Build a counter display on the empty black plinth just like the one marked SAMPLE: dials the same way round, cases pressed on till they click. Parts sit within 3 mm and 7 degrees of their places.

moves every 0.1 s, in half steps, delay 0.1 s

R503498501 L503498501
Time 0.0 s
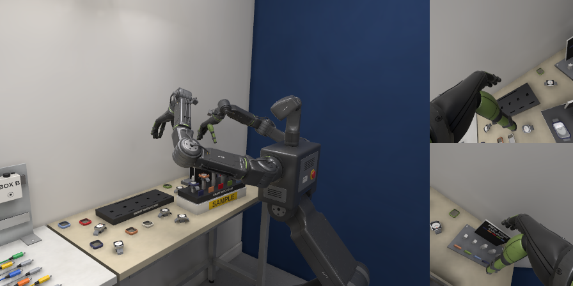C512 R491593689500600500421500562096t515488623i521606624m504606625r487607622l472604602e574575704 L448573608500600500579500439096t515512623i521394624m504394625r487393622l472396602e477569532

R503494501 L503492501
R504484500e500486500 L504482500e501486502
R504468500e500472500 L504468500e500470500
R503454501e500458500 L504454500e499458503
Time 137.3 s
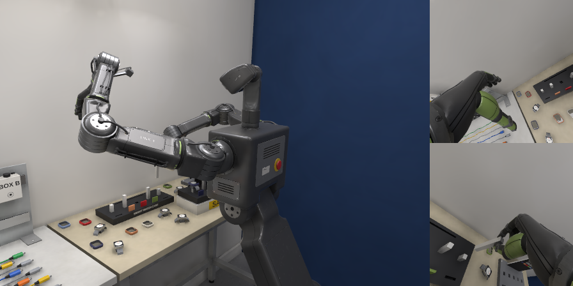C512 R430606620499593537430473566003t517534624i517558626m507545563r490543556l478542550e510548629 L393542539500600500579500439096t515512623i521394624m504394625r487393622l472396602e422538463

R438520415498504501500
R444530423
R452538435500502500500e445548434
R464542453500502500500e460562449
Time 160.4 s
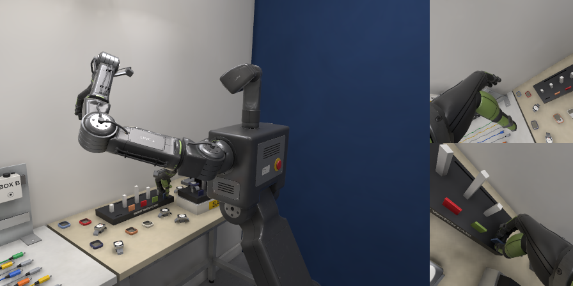C512 R444645616516598515425502566007t515534625i524556626m506557625r490543556l478541551e517578635 L393542539500600500579500439096t515512623i521394624m504394625r487393622l472396602e422538463

Rt500498500r500498506l500499503
Ri499499499r500499504l501499505
Ri500499500l501499504
Ri500499500r500500502l501499504
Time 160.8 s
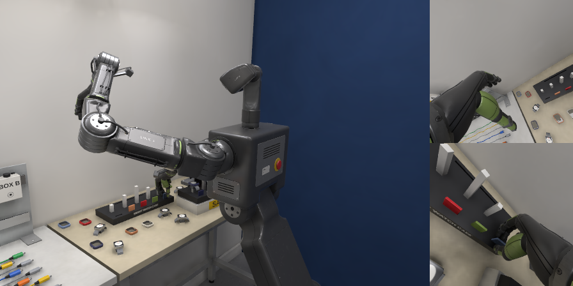C512 R444645616516598515425502566017t515531625i524563625m506562625r490540562l478540556e517578635 L393542539500600500579500439096t515512623i521394624m504394625r487393622l472396602e422538463

Rr500500502l500500502
Rr500500502l500500502
Rr500500502l500500501
R503492501r500500502
R503480501
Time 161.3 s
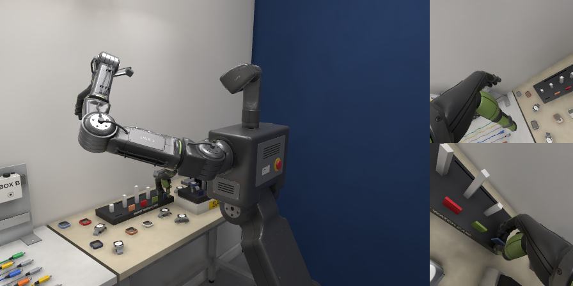C512 R444645616516598515425502566016t515531625i524562625m506562625r490540565l479539560e517577635 L393542539500600500579500439096t515512623i521394624m504394625r487393622l472396602e422538463

R503464501r500500501
R504450500
R508438507499500503500
R515436515
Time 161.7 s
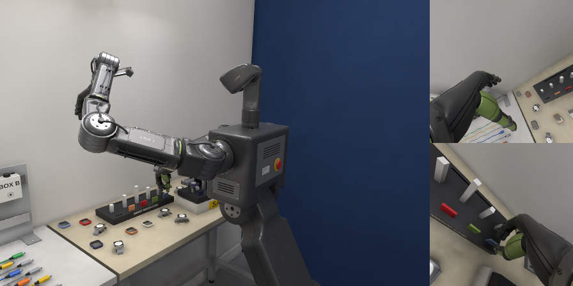C512 R444635616515598514425502566016t515531625i524562625m506562625r490540566l479539560e518572636 L393542539500600500579500439096t515512623i521394624m504394625r487393622l472396602e422538463

R523438526499500503500
R530442536499498503500
R538448548499498503500
R547454559497500504500
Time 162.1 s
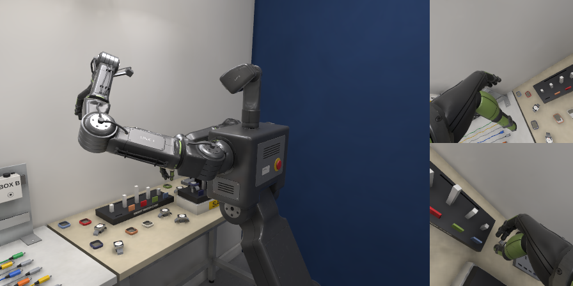C512 R451622625512598514424500565016t515531625i524562625m506562625r490540566l479539560e527566642 L393542539500600500579500439096t515512623i521394624m504394625r487393622l472396602e422538463

R557460570498500505500
R563468578498498505500
R566474583499498507500
R568480588499498507500
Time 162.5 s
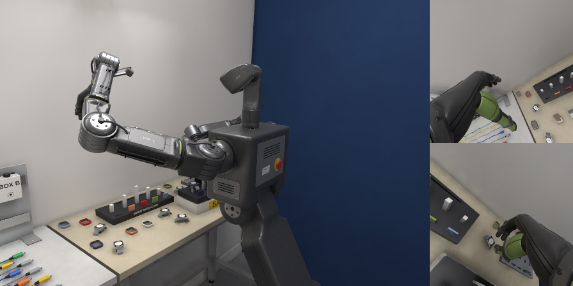C512 R462616640508599513424498565016t515531625i524562625m506562625r490540566l479539560e548563649 L394542539500600500579500439096t515512623i521394624m504394625r487393622l472396602e422538463

R569486590499498507500
R569492590498500505500
R571496589497500506500
R569498590497498508500
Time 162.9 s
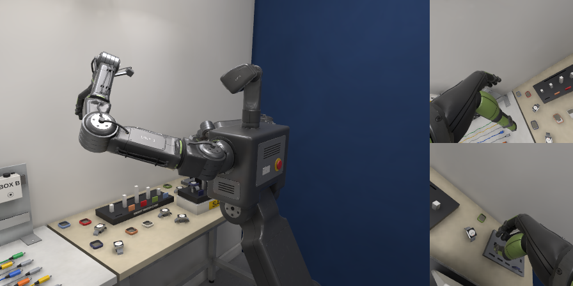C512 R476615659504599511423495564016t515531625i524562625m506562625r490540566l479539560e570563650 L394542539500600500579500439096t515512623i521394624m504394625r487393622l472396602e422538463

R569502590499498507500
R569506590499500507500
R568512588499500507500
R567518585499498507500
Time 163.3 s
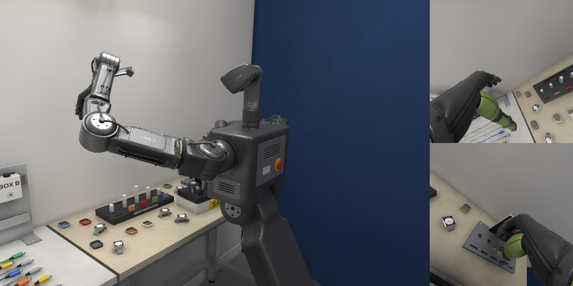C512 R491617679498599510423492563016t515531625i524562625m506562625r490540566l479539560e586564646 L394542539500600500579500439096t515512623i521394624m504394625r487393622l472396602e422538463

R562524580499498507500
R558530573498500505500
R550536562498500505500
R540542551
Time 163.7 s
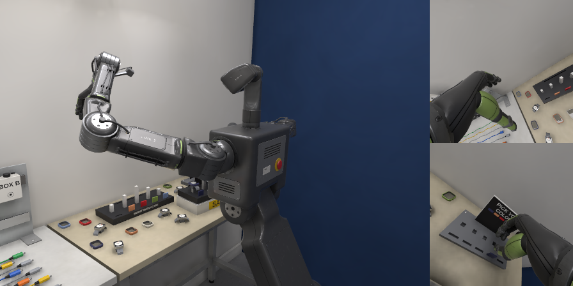C512 R503623695494599509423490563016t515531625i524562625m506562625r490540566l479539560e593565643 L394542540500600500579500439096t515512623i521394624m504394625r487393622l472396602e422538463

R531548538500500504500
R521550527
R515546515
R507540505501498502500
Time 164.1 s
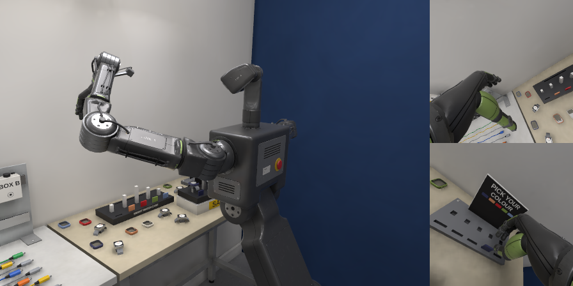C512 R508634702492599508423489563016t515531625i524562625m506562625r490540566l479539560e592567644 L394542540500600500579500439096t515512623i521394624m504394625r487393622l472396602e422538463

R503532501
R502522499
R501512497
hold
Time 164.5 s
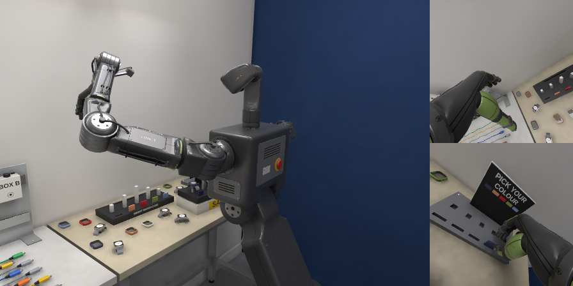C512 R509640702491599508422488562016t515531625i524562625m506562625r490540566l479539560e591569644 L394542540500600500579500439096t515512623i521394624m504394625r487393622l472396602e422538463

hold
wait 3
R498496496
hold
hold
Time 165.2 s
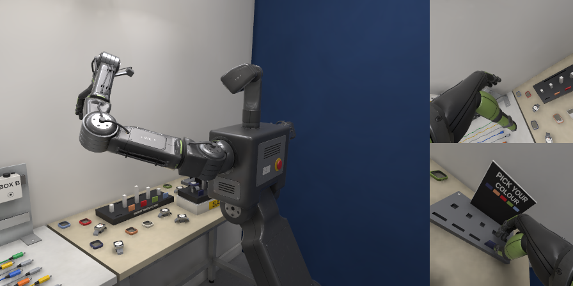C512 R508640702491599508423488562016t515531625i524562625m506562625r490540566l479539560e591569644 L394542540500600500579500439096t515512623i521394624m504394625r487393622l472396602e422538463

R500496496
hold
hold
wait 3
R504506498
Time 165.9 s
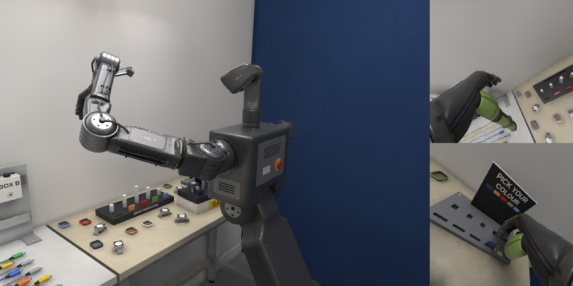C512 R508640702491599509423488562016t515531625i524562625m506562625r490540566l479539560e591569644 L394542540500600500579500439096t515512623i521394624m504394625r487393622l472396602e422538463

R504514500498502501500
R502520499
R501520497500500500500e486500507
R501518497e490500503
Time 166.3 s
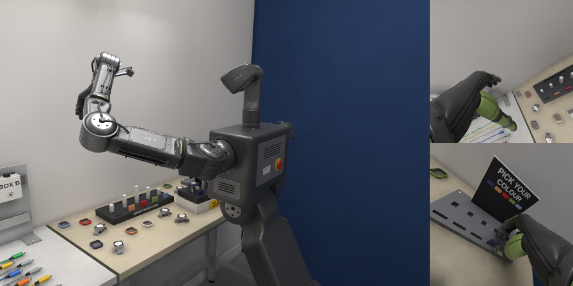C512 R508644702491599508423488563016t515531625i524562625m506562625r490540566l479539560e590569645 L394542540500600500579500439096t515512623i521394624m504394625r487393622l472396602e422538463

R502510499e494504501
R501510497e496504500
R499508498e491504505
R501504497
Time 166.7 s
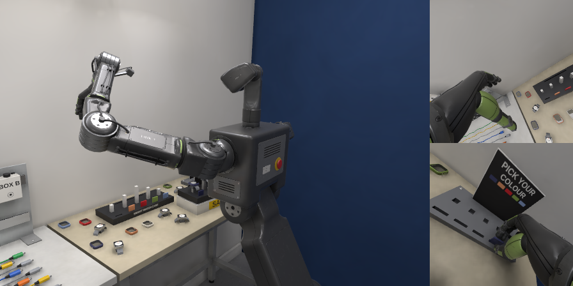C512 R508647702491599508423488563016t515531625i524562625m506562625r490540566l479539560e589570645 L394542540500600500579500439096t515512623i521394624m504394625r487393622l472396602e422538463

hold
hold
hold
Rt500506500i500495500m501495500
hold
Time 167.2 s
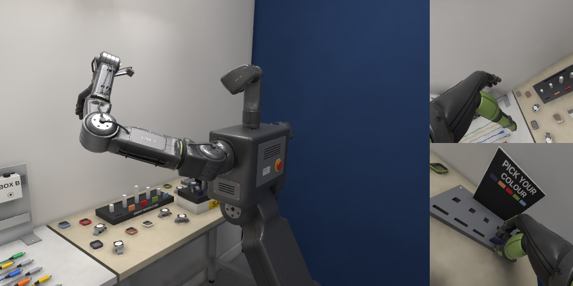C512 R509647702491599508423488563016t515531625i524562625m506562625r490540566l479539560e589570645 L394542540500600500579500439096t515512623i521394624m504394625r487393622l472396602e422538463

Rt500506500i500495500m500495500
Rt500505500i500495500m500494500
Rt500505500i500495500m500495500
Rt500501500i500494500
